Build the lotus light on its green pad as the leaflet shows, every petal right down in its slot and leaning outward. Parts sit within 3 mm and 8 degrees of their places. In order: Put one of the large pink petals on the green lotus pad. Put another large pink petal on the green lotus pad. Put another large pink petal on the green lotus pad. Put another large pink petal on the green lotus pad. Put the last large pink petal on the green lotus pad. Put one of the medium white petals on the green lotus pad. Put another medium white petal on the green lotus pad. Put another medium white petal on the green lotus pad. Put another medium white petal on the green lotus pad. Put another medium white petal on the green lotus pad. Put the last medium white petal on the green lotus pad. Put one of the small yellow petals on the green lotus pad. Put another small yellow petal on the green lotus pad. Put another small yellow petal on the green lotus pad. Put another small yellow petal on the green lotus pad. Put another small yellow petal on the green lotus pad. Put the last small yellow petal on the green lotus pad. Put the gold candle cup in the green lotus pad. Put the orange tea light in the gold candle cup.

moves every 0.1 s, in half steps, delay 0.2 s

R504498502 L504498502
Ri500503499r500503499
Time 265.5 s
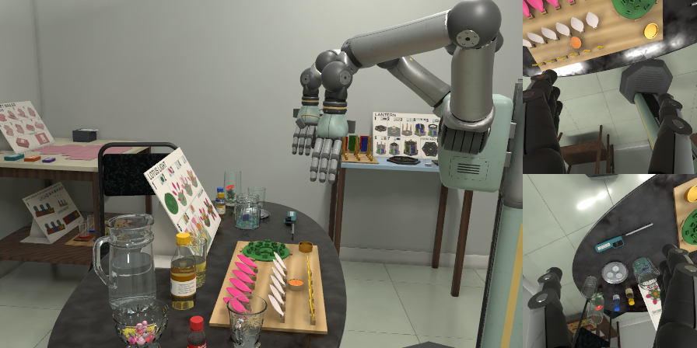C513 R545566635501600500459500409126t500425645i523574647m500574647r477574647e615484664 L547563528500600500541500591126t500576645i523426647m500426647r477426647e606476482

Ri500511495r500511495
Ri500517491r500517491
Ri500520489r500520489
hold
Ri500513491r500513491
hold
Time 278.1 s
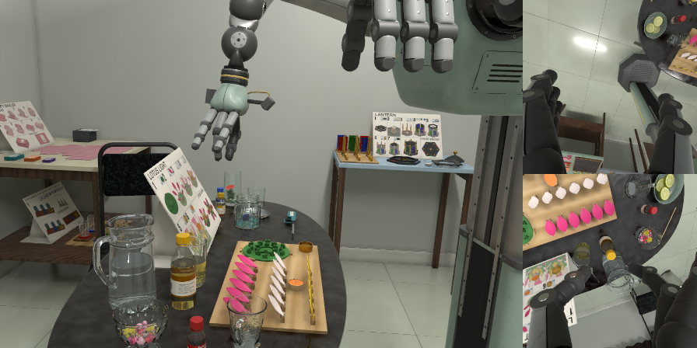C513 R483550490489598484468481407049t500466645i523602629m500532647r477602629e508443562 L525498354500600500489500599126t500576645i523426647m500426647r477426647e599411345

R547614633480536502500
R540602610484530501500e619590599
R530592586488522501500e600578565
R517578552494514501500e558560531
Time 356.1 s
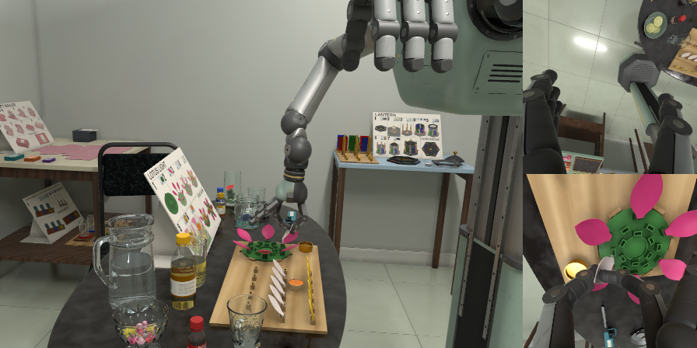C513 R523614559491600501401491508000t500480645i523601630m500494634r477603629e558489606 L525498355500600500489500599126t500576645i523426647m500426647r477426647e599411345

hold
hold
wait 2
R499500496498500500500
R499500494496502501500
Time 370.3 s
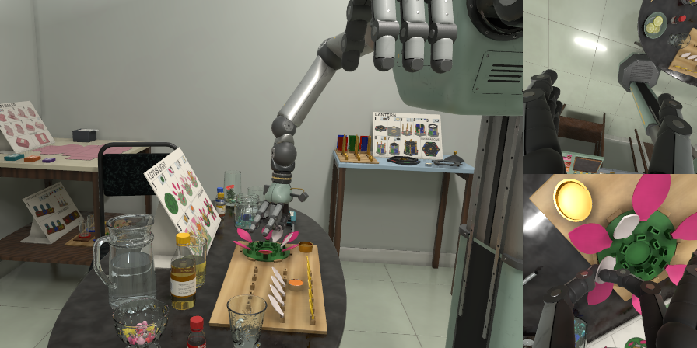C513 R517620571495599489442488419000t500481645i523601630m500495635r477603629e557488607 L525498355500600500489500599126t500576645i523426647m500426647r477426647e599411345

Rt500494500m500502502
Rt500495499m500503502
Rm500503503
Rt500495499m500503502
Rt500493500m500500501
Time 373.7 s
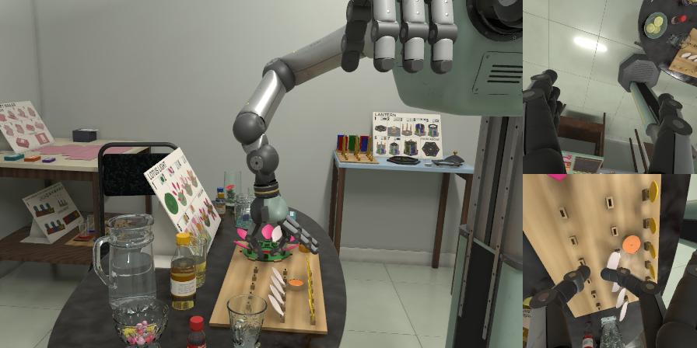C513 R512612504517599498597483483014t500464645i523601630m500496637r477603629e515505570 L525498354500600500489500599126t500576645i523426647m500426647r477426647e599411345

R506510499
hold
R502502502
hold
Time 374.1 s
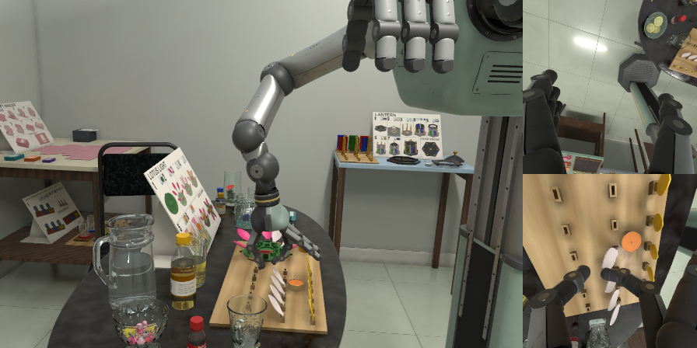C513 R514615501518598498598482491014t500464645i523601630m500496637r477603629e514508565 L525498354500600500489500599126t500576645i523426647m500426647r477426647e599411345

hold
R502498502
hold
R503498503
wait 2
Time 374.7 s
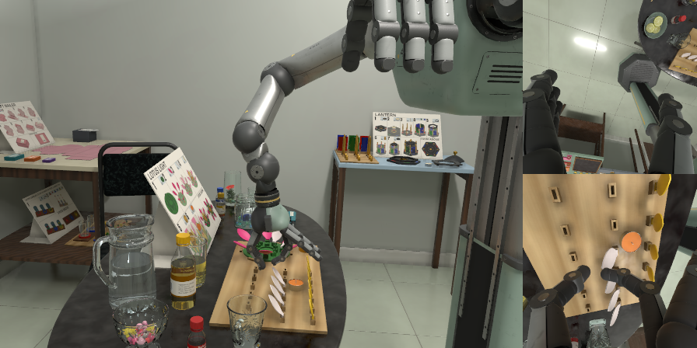C513 R514615501518598498598482490014t500464645i523601630m500496637r477603629e514508565 L525498354500600500489500599126t500576645i523426647m500426647r477426647e599411345

hold
R511510502
R518522500
R518524500500498502500
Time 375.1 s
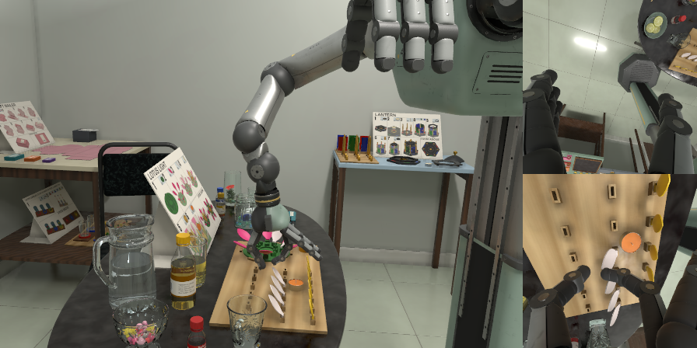C513 R514615501518598498598482490014t500464645i523601630m500496637r477603629e514508566 L525498354500600500489500599126t500576645i523426647m500426647r477426647e599411345

R515520501
R508514500
R502508502
hold
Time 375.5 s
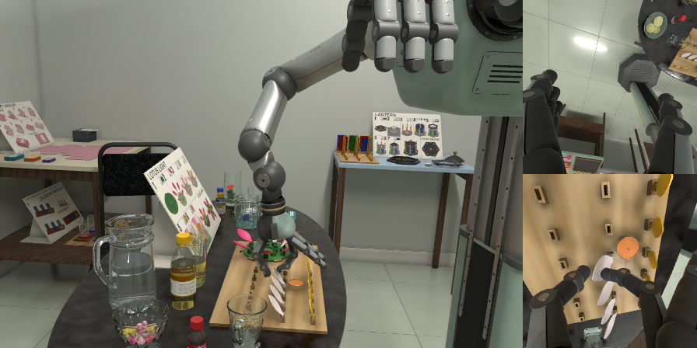C513 R517620501517599499598483491014t500464645i523601630m500496637r477603629e515511565 L525498354500600500489500599126t500576645i523426647m500426647r477426647e599411345

hold
hold
Rt500507500m500497497
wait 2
Rt500507500m500498497
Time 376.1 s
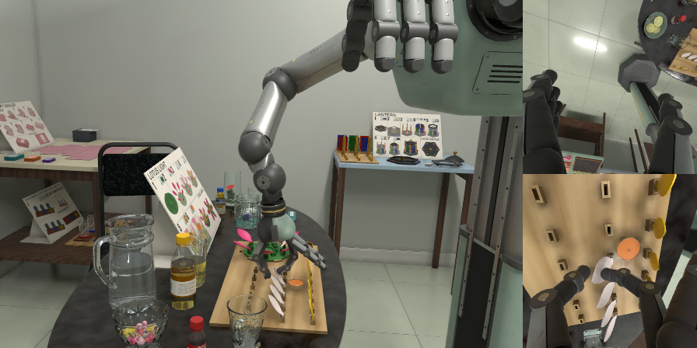C513 R517621501517599499598483491013t500465645i523601630m500496637r477603629e515511565 L525498354500600500489500599126t500576645i523426647m500426647r477426647e599411345

Rt500507500m500498498
Rt500507500
Rt500507500
hold
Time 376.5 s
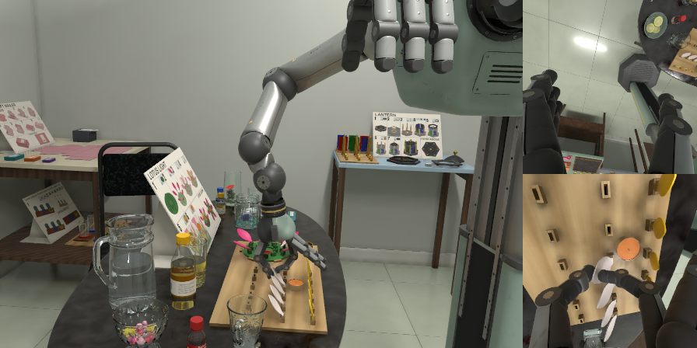C513 R517621501517599499598483491002t500473645i523601630m500492633r477603629e515511565 L525498354500600500489500599126t500576645i523426647m500426647r477426647e599411345

Rt500507500
R502500502t500508498
Rt500510498m500498499
Rt500510497m500497498
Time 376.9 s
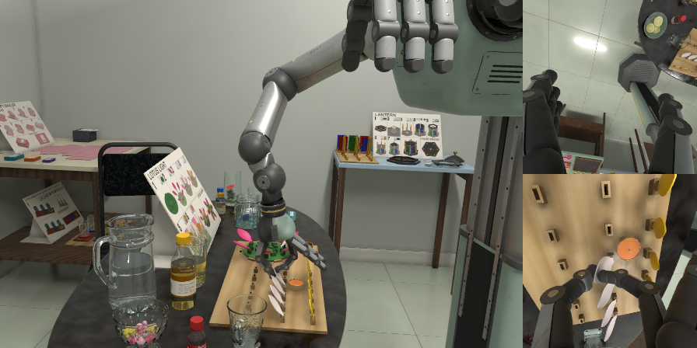C513 R517621501517599499598483491000t500478646i523601630m500492633r477603629e515511565 L525498354500600500489500599126t500576645i523426647m500426647r477426647e599411345

Rm500495497
R502494502m500495496
R502488502
R502480500
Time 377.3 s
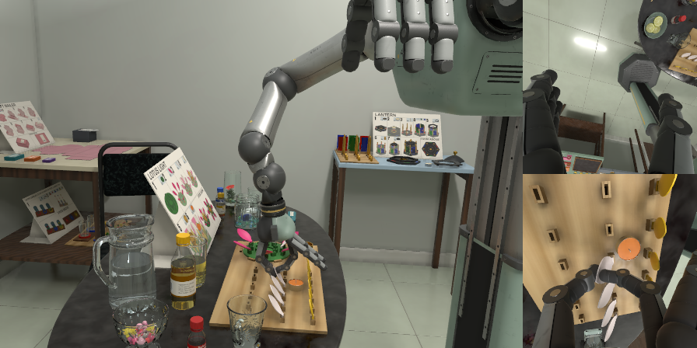C513 R517621501517599499598483491000t500480646i523601630m500494634r477603629e515511565 L525498354500600500489500599126t500576645i523426647m500426647r477426647e599411345

R502474502500502500500
R499466515500506500500e497476517
R496460531500512500500
R489458562502524502500
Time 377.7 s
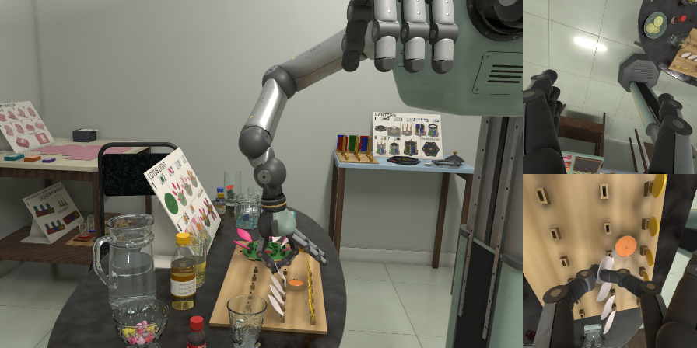C513 R517617502517599499598483490000t500481645i523601630m500495634r477603629e515510566 L525498354500600500489500599126t500576645i523426647m500426647r477426647e599411345

R486464589503536503500
R481478612503546505500
R479490631503554505500
R476496638501556504500
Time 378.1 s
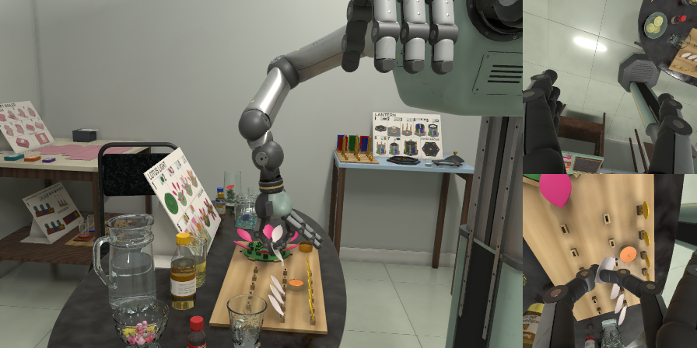C513 R515609514515599497595485473000t500481645i523601630m500495634r477603629e520502578 L525498354500600500489500599126t500576645i523426647m500426647r477426647e599411345

R476500638501556504500
R476500636501556504500e567456553
R477502632501554504500
R479512615501546504500
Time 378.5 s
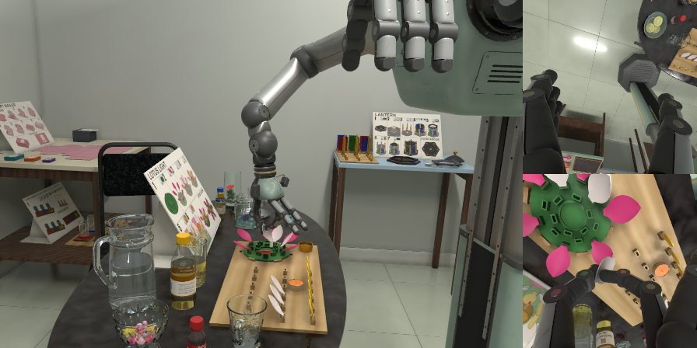C513 R509608543510599494577488437000t500481645i523601630m500495634r477603629e537494596 L525498355500600500489500599126t500576645i523426647m500426647r477426647e599411345

R487522593500538502500
R491524561500526502500
R495522534500516502500
R499516513
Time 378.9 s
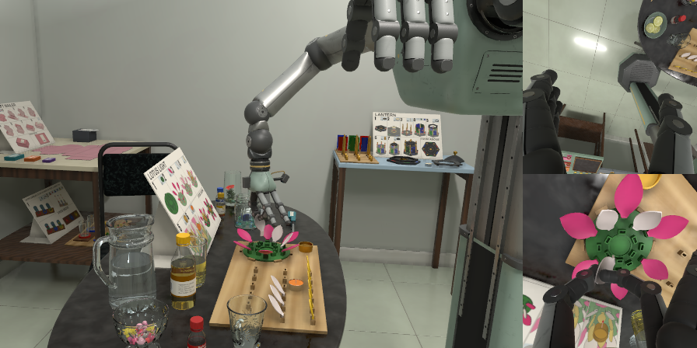C513 R505611568506599491550489414000t500481645i523601630m500495634r477603629e547488603 L525498355500600500489500599126t500576645i523426647m500426647r477426647e599411345

R500510502
hold
hold
hold
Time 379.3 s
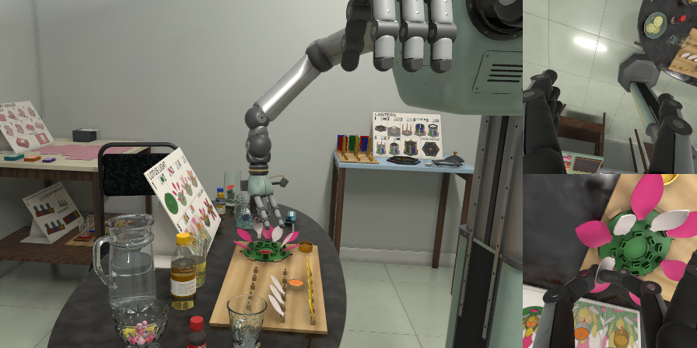C513 R503615572504599491543490411000t500481645i523601630m500495634r477603629e548489603 L525498355500600500489500599126t500576645i523426647m500426647r477426647e599411345

hold
hold
R502498498
hold
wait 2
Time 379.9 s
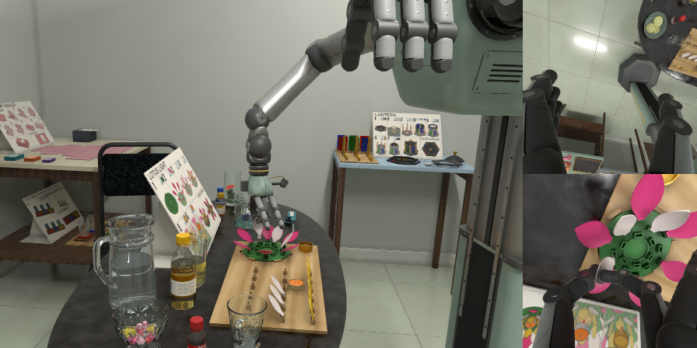C513 R504615572504599491544490411000t500481645i523601630m500495634r477603629e548489603 L525498355500600500489500599126t500576645i523426647m500426647r477426647e599411345

R503502497503502495500
R503504497505504493500
R502504498
R502504500
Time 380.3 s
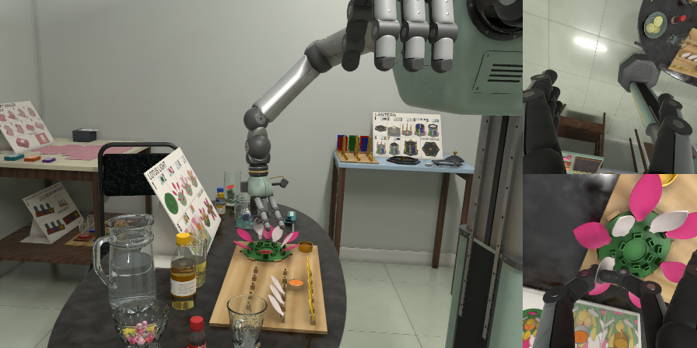C513 R504615572506599492543490410000t500481645i523601630m500495634r477603629e547490602 L525498355500600500489500599126t500576645i523426647m500426647r477426647e599411345

R502506502
R502508502
R502510500
R502510500
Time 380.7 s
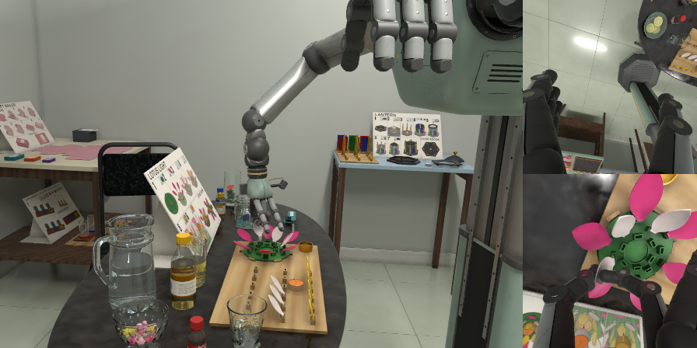C513 R504617572507599493542490410000t500481645i523601630m500495634r477603629e545491601 L525498355500600500489500599126t500576645i523426647m500426647r477426647e599411345

R502510500
R502510500
hold
R502500500
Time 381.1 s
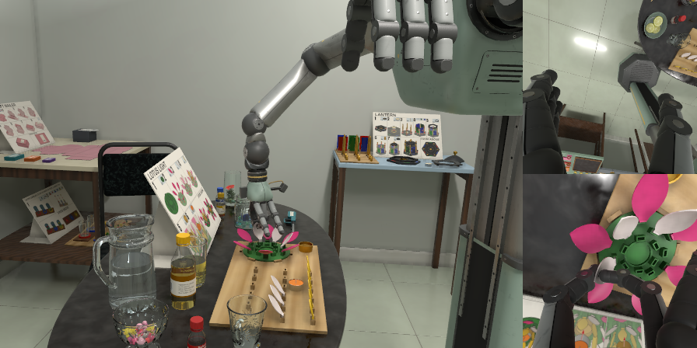C513 R504619572507599493542490410000t500481645i523601630m500495634r477603629e544492600 L525498354500600500489500599126t500576645i523426647m500426647r477426647e599411345

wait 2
Rt500494500m500502502
Rt500495499
Rm500503503
Rt500494499
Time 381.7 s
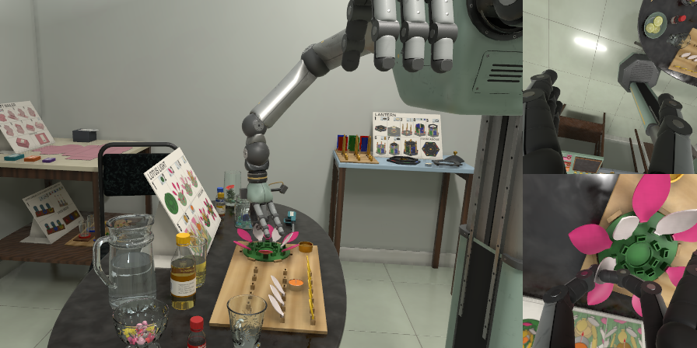C513 R504620572507599493542490410000t500480645i523601630m500495634r477603629e544493600 L525498355500600500489500599126t500576645i523426647m500426647r477426647e599411345

Rt500493500m500500501
Rt500492501m500499501
Rt500491501
Rt500492500
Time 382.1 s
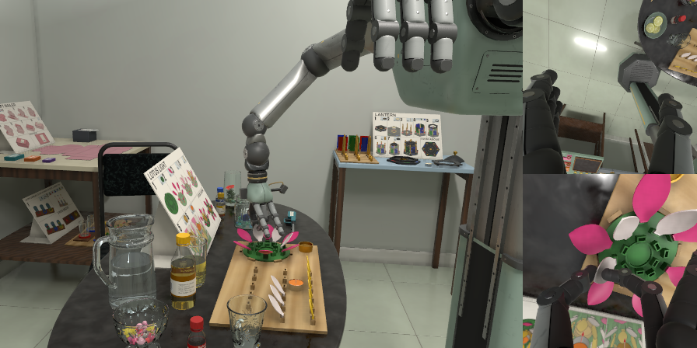C513 R504620572507599493542490410005t500474645i523601630m500497637r477603629e544493600 L525498355500600500489500599126t500576645i523426647m500426647r477426647e599411345

hold
hold
hold
hold
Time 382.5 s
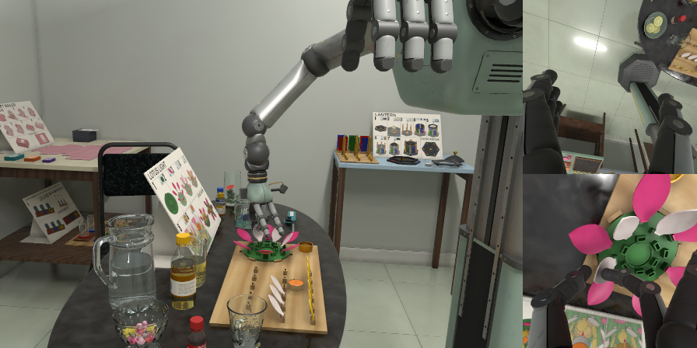C513 R504620572507599493542490410013t500466645i523601630m500496637r477603629e544493600 L525498355500600500489500599126t500576645i523426647m500426647r477426647e599411345

R502498498
R502496498
R500490502
R499482506
R497470507
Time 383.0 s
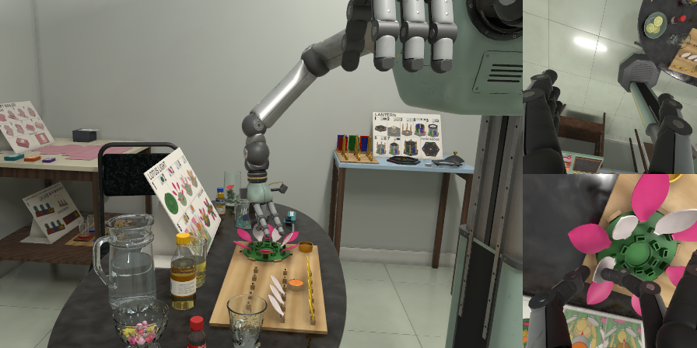C513 R504620572507599493542490410014t500464645i523601630m500496637r477603629e544493600 L525498355500600500489500599126t500576645i523426647m500426647r477426647e599411345

R496460501500498500500
R501458477500488498500
R506462443500478498500
R509476406500466500500
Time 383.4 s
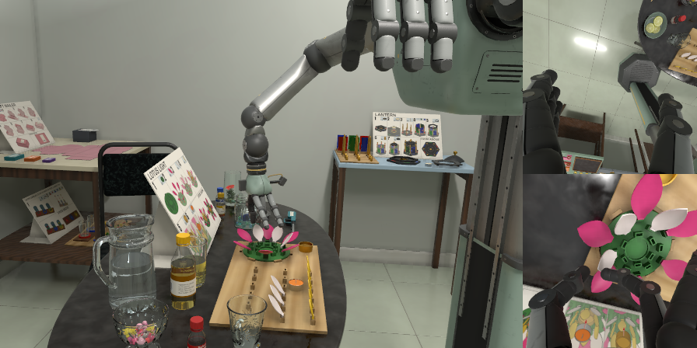C513 R503613572507599493543490410014t500464645i523601630m500496637r477603629e546490602 L525498355500600500489500599126t500576645i523426647m500426647r477426647e599411345

R513490377500456498500e446520466
R514496362499452496500e428526452
R514498356498450498500
R516500355497450497500
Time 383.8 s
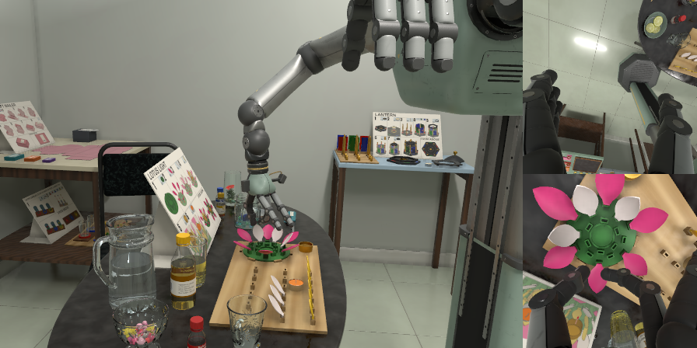C513 R505609551510599495566489426014t500464645i523601630m500496637r477603629e540491598 L525498355500600500489501599126t500576645i523426647m500426647r477426647e599411345

R516500355495450497500
R515498358495450497500
R517500359495450497500e424530391
R516510372495456497500
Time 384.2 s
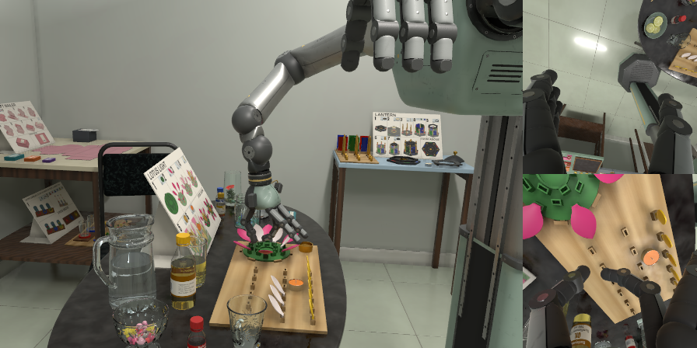C513 R508609519514599497589486456014t500464645i523601630m500496637r477603629e524499583 L525498354500600500489500599126t500576645i523426647m500426647r477426647e599411345

R513520397497464497500
R513524428498474498500
R512522461498486498500
R511518483
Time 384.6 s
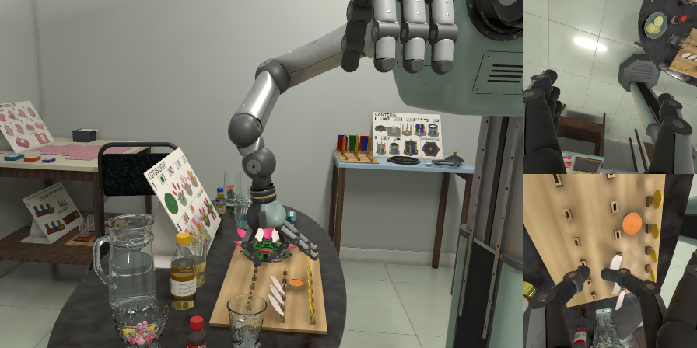C513 R511612493517599499598483486014t500464645i523601630m500496637r477603629e510506561 L525498354500600500489500599126t500576645i523426647m500426647r477426647e599411345

R507510496498498500500
R503504503
hold
hold
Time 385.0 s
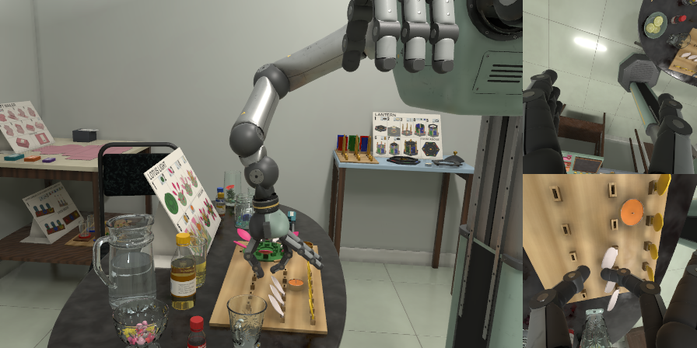C513 R513615489518598499598482491014t500464645i523601630m500496637r477603629e509509555 L525498354500600500489500599126t500576645i523426647m500426647r477426647e599411345

hold
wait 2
R503500503
hold
hold
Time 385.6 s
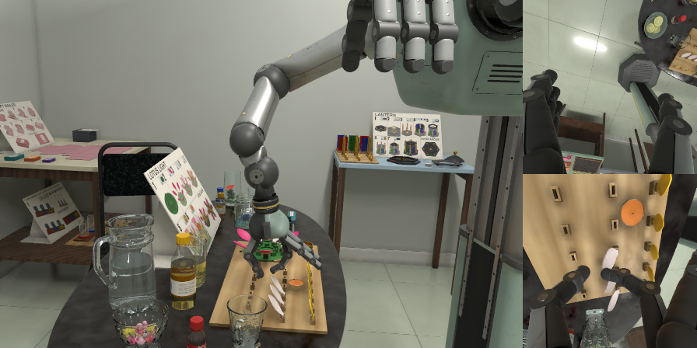C513 R513615489518598499598482491014t500464645i523601630m500496637r477603629e509510555 L525498354500600500489500599126t500576645i523426647m500426647r477426647e599411345

R500498502
hold
R502500502
R511510502
R519522502
R518524500
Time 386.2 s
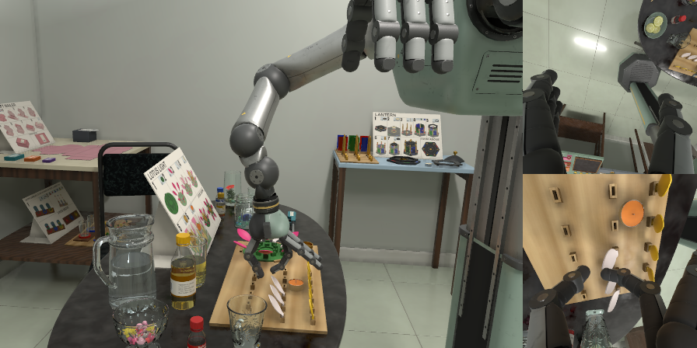C513 R513616490517598499598483491014t500464645i523601630m500496637r477603629e509510555 L525498354500600500489500599126t500576645i523426647m500426647r477426647e599411345

R514520499
R508514500
R504508501
hold
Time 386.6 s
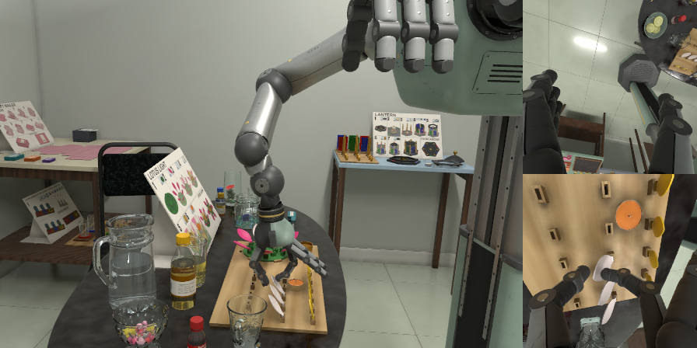C513 R516620490518598499598482491014t500464645i523601630m500496637r477603629e511513554 L525498354500600500489500599126t500576645i523426647m500426647r477426647e599411345

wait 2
Rt500506500m500497497
hold
Rt500506500m500497497
Rt500506501m500497498
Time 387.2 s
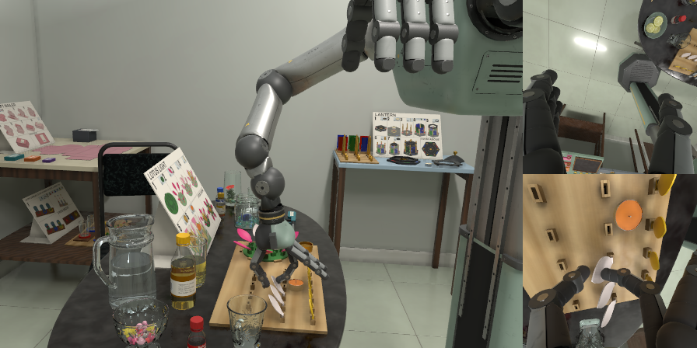C513 R516621490518598499598482491014t500464645i523601630m500496637r477603629e511513554 L525498354500600500489500599126t500576645i523426647m500426647r477426647e599411345

Rt500506500m500498498
Rt500506501
Rt500507500
Rt500507500
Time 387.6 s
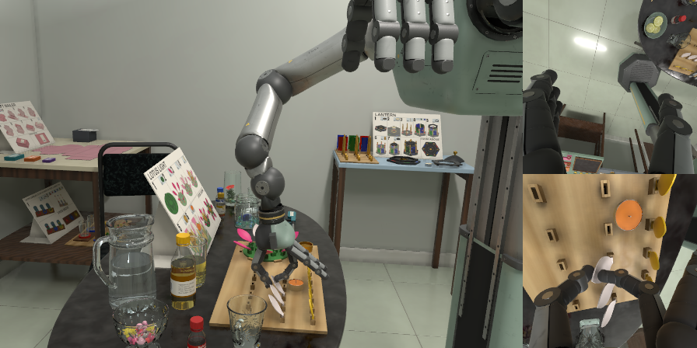C513 R516621490518598499598482491003t500471645i523601630m500492634r477603629e511513554 L525498354500600500489500599126t500576645i523426647m500426647r477426647e599411345

hold
Rt500507499
Rt500509498
Rt500510497m500498499
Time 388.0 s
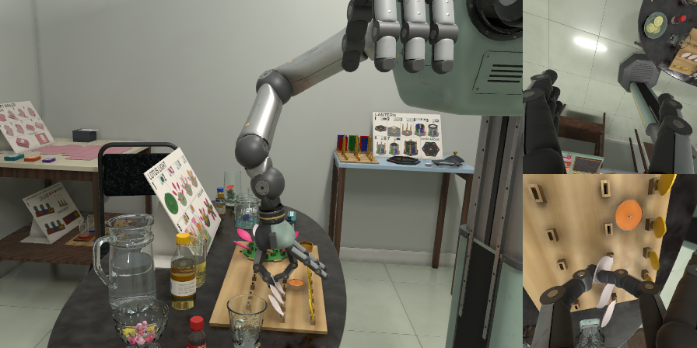C513 R516621490517598499598482491000t500477646i523601630m500492633r477603629e511513554 L525498354500600500489500599126t500576645i523426647m500426647r477426647e599411345

Rt500510497m500496499
R502494502m500496498
R502488502
R502480502
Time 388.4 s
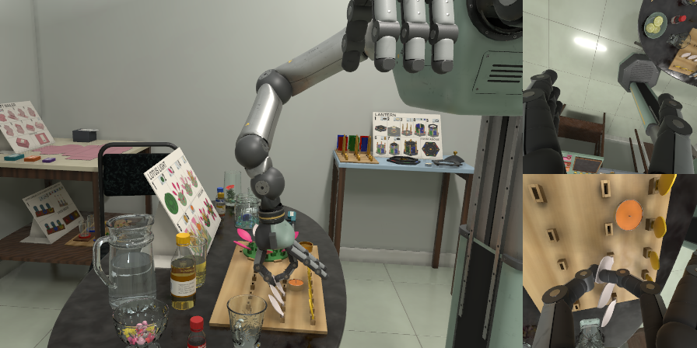C513 R516621490517598499598483491000t500480645i523601630m500494634r477603629e511513554 L525498354500600500489500599126t500576645i523426647m500426647r477426647e599411345

R501474504
R497464515
R493456532500500502500
R484452561
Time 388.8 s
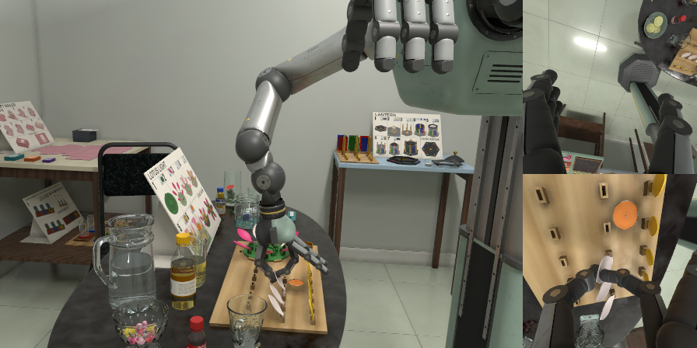C513 R516617490517598499598483491000t500480645i523601630m500494635r477603629e510511555 L525498354500600500489500599126t500576645i523426647m500426647r477426647e599411345

R476454589498500502500
R471468613499500504500
R468484627501498504500e545454589
R464494637501498504500e550454581
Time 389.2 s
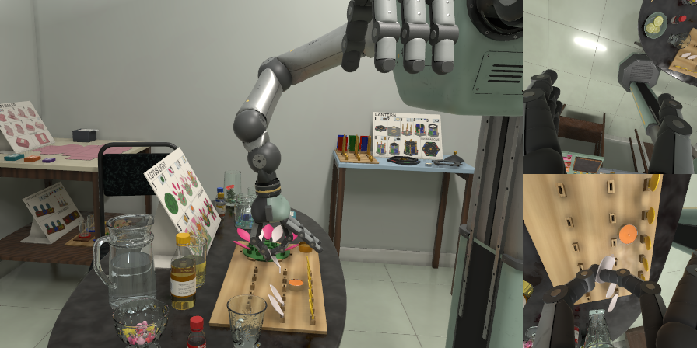C513 R512608502516599499598484491000t500481645i523601630m500495635r477603629e513503568 L525498354500600500489500599126t500576645i523426647m500426647r477426647e599411345

R463498635
R463500635501498504500
R464506630
R470520617501500504500
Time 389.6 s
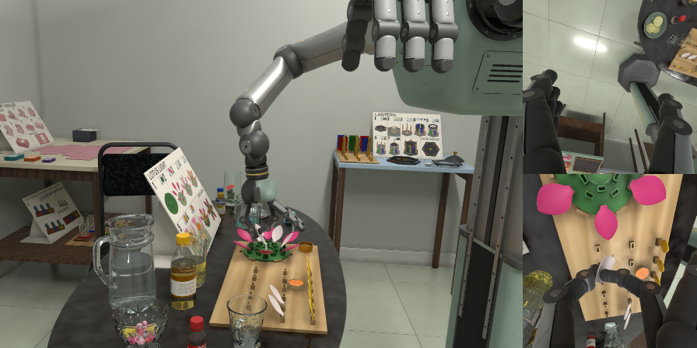C513 R504606531513599499599487492000t500481645i523601630m500495635r477603629e524494586 L525498354500600500489500599126t500576645i523426647m500426647r477426647e599411345

R477530593501500504500
R485532563
R491528535500500502500
R497520515
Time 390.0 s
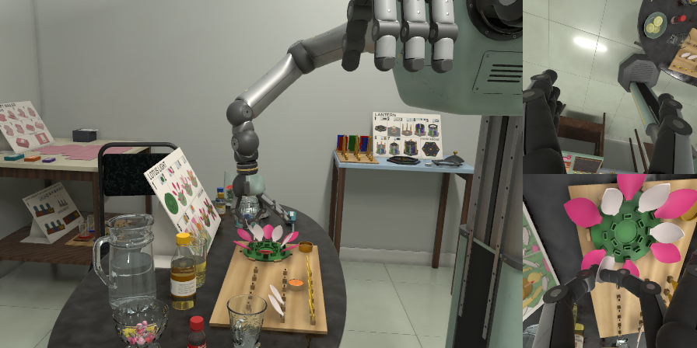C513 R497610556511599499599489493000t500481645i523601630m500495635r477603629e533491594 L525498355500600500489500599126t500576645i523426647m500426647r477426647e599411345

R501510504
hold
R502500500
hold
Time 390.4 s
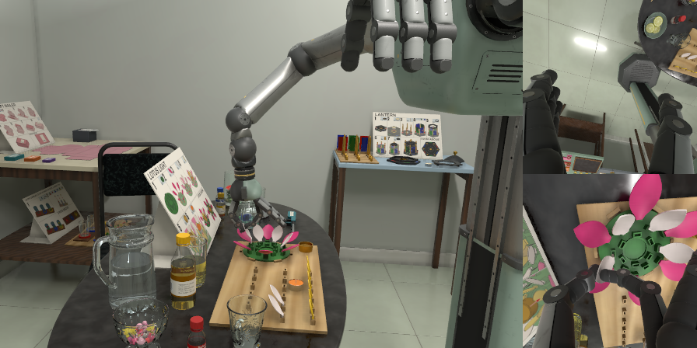C513 R496615561510599499599490493000t500481645i523601630m500495635r477603629e534493594 L525498354500600500489500599126t500576645i523426647m500426647r477426647e599411345

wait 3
R502498498
hold
R502498498
hold
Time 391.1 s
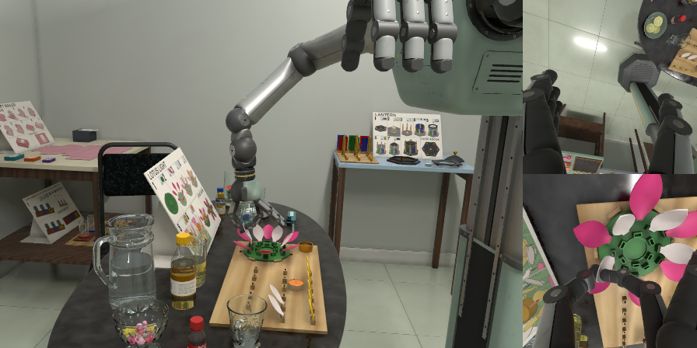C513 R496615561510599499599490492000t500481645i523601630m500495635r477603629e533493594 L525498354500600500489500599126t500576645i523426647m500426647r477426647e599411345

hold
hold
R502502502500498498500
R500504502
R500504502500498498500
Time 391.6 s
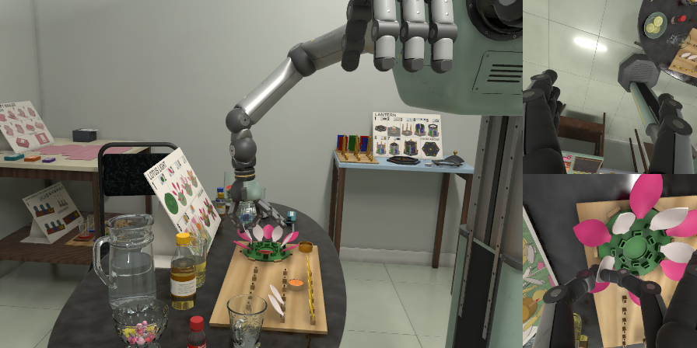C513 R496615560510599499599490493000t500481645i523601630m500495635r477603629e533493594 L525498354500600500489500599126t500576645i523426647m500426647r477426647e599411345

R502504502
R504506499
R502508500
R502508500
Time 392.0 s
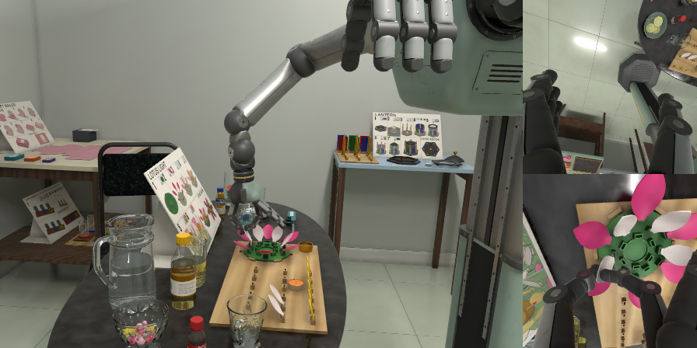C513 R496616561511599499599488494000t500481645i523601630m500495635r477603629e532494593 L525498354500600500489500599126t500576645i523426647m500426647r477426647e599411345

R502510500
R502512500
R502510500
R502504500
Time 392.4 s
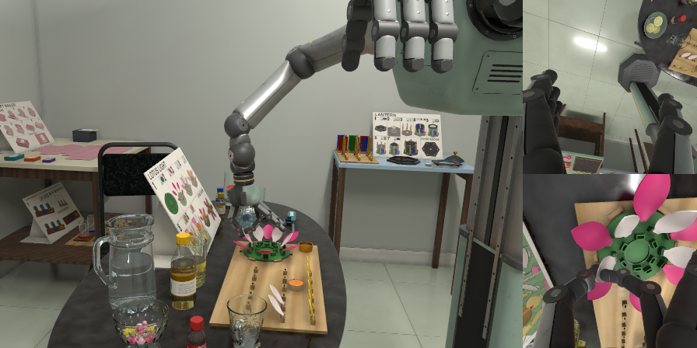C513 R496619561511599499599488494000t500481645i523601630m500495635r477603629e532495592 L525498354500600500489500599126t500576645i523426647m500426647r477426647e599411345

hold
hold
Rt500494500m500502502
Rt500495499m500503502
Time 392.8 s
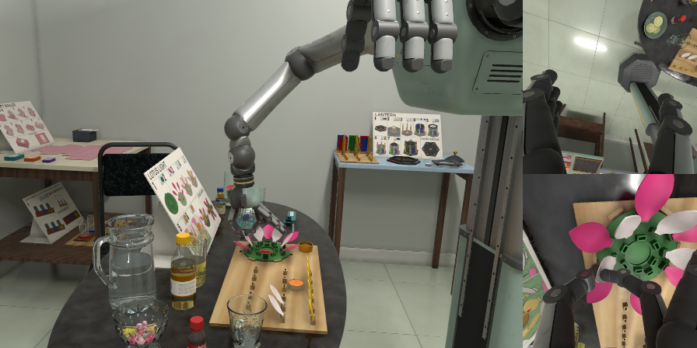C513 R496620561511599499599488494000t500481645i523601630m500495635r477603629e532496592 L525498354500600500489500599126t500576645i523426647m500426647r477426647e599411345

Rm500503503
Rt500495499
Rt500493500m500500501
Rt500492501m500499500
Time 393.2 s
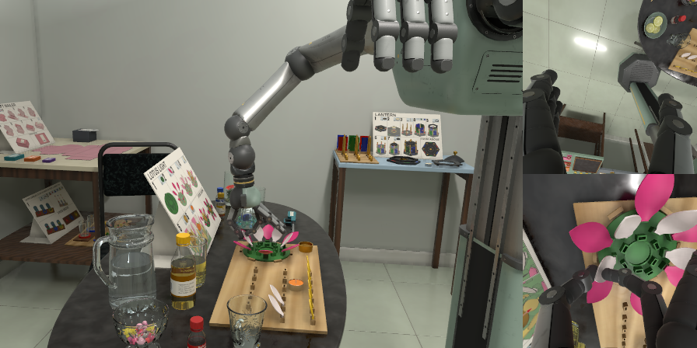C513 R496620561511599499599488494003t500477645i523601630m500498637r477603629e532496592 L525498354500600500489500599126t500576645i523426647m500426647r477426647e599411345

Rt500491501
Rt500491500m500498499
Rt500494500m500499500
hold
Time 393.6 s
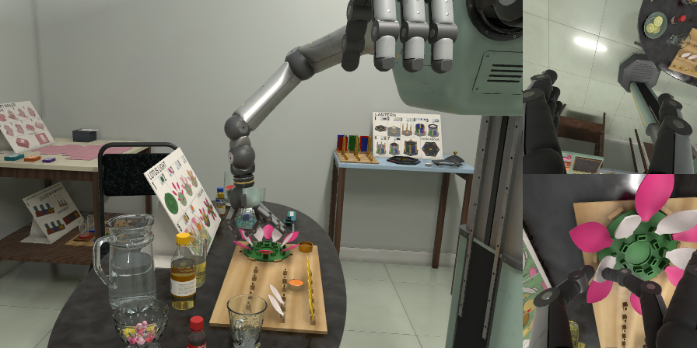C513 R496620561511599499599489494011t500469645i523601630m500497638r477603629e532496592 L525498354500600500489500599126t500576645i523426647m500426647r477426647e599411345

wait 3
R502496500
R498490500
R494484499
R494476491
